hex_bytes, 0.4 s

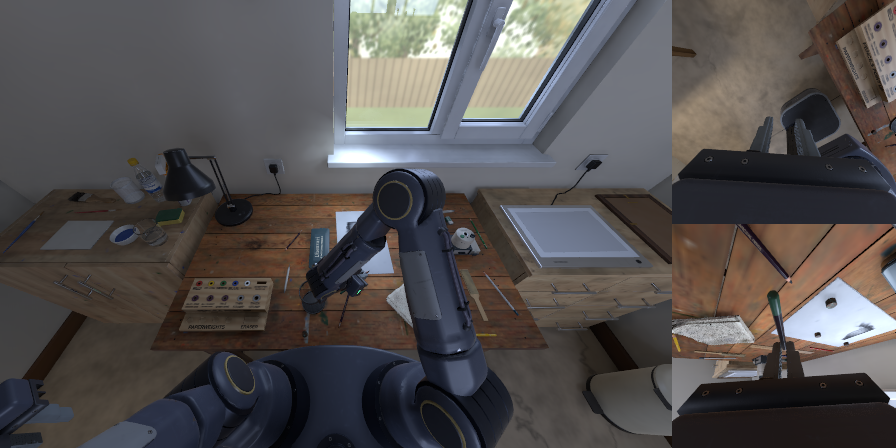R 89 684 352, 55 71 44, -63 0 78, 7. L -473 496 -19, 0 100 0, 64 0 77, 31. Base. Head 0 50. Camera 780, 0 77 64, 100 0 0

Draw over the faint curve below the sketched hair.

4CB9B7932A8DBE1B84FFF683C6AA7B74B376409A20800800800800800
